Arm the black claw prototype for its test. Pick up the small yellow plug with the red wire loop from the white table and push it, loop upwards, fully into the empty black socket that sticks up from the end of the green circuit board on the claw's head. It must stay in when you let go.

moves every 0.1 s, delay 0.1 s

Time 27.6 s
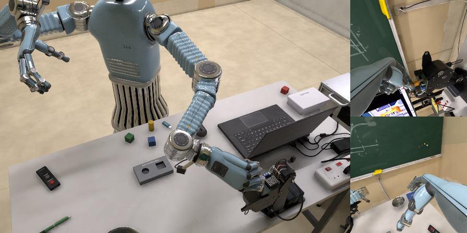C542 R415620435573568492483507402108t516523626i525655627m507655627r489656622l472656603e336629512 L562670377572540557439497579000t518423627i519407627m507427570r491435557l480442555e530639452

hold
hold
L501502501
L501504501501501501500
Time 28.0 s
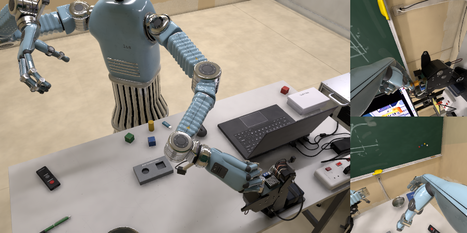C542 R415620435573568492483507402108t516523626i525655627m507655627r489656622l472656603e336629512 L562670377573539557440497580000t518423627i519407627m507427570r491435557l480442555e529639452

L501504501501502501500
L501503501
L501503501500501500500
hold
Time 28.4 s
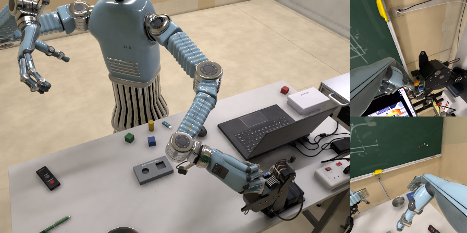C542 R415620435573568492483507402108t516523626i525655627m507655627r489656622l472656603e336629512 L563672378573539556441496581000t518423627i519407627m507427570r491435557l480442555e531640453

L500501500
L500502500
L499502500
L500502501
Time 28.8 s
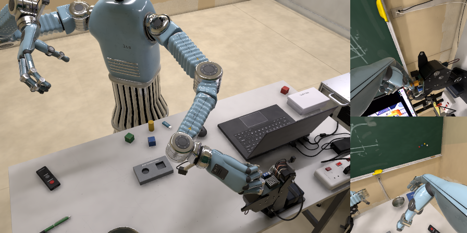C542 R415620435573568492483507402108t516523626i525655627m507655627r489656622l472656603e336629512 L562673378574539555442496581000t517423627i519407627m507427570r491435557l480442555e531640453

L500502501
hold
hold
L500503500
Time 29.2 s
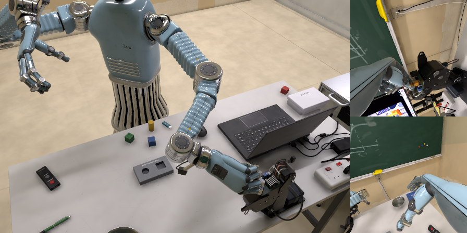C542 R415620435573568492483507402108t516523626i525655627m507655627r489656622l472656603e336629512 L562673378574539555442496581000t517423627i519407627m507427570r491435557l480442555e531640453

L500505500500500499500
L499507500500500497500
L499508500502500495500
L498508500503500495500
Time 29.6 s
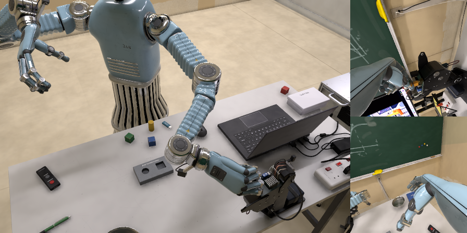C542 R414620435573568492483507402108t516523626i525655627m507655627r489656622l472656603e336629512 L562674377575536555442497581000t517422627i519407627m507427570r491435557l480442555e530641453

L498508500503500495500
L499507500503500494500
L499508499503500494500
L499508499503500494500
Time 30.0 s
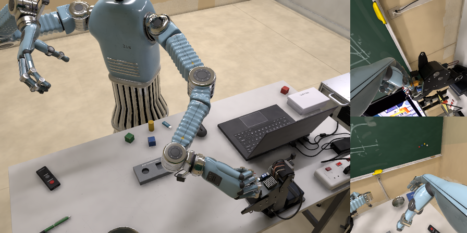C542 R414620435573568492483507402108t516523626i525655627m507655627r489656622l472656603e336629512 L561676377578527557441499581000t517422627i519407627m507427570r491435557l480442555e526644451

L499508500503500494500
L499507500503500495500
L500507500503500495500
L501508501
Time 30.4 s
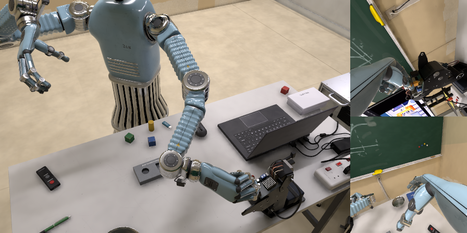C542 R414620435573568492483507402108t516523626i525655627m507655627r489656622l472656603e336629512 L560677377580517558441501581000t517422627i518407627m507427570r491435557l480442555e521647450

L501509501l500500501
L502510501
L503511501
L503512502
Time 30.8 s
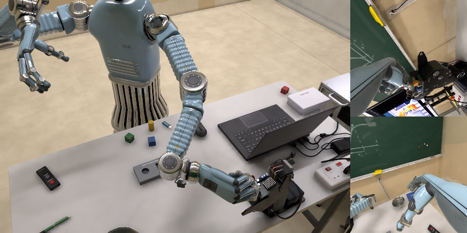C542 R414620435573568492483507402108t516523626i525655627m507655627r489656622l472656603e336629512 L560677377580515558441502581000t517422627i518407627m507426570r491435557l479442555e519648449

L503513502
hold
hold
L503513501
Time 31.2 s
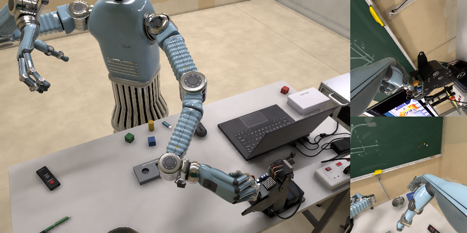C542 R414620435573568492483507402108t516523626i525655627m507655627r489656622l472656603e336629512 L560678377580514558441502581000t517422627i518407626m507426570r491435557l479442555e519648449

hold
R502500498
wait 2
L502511501
L501508501
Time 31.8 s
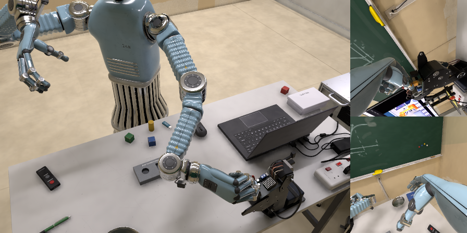C542 R414620435573568492483507402108t516523626i525655627m507655627r489656622l472656603e336630512 L560678377580514558441502581000t517422627i518407626m507426570r491435557l479442555e519648449

L501505500501500501500
L500502500
L499500500
R501500500 L500498500
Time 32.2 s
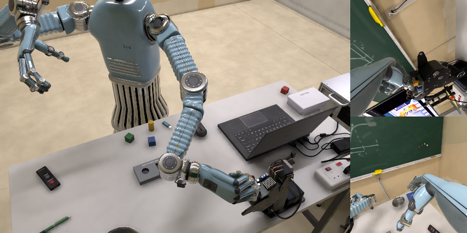C542 R414620435573568492483507402108t516523626i525655627m507655627r489656622l472656603e336630512 L560677377580514558441501581000t517422627i518407626m507426570r491435557l479442555e520648449

L500498500
L499498500500500500500
hold
hold
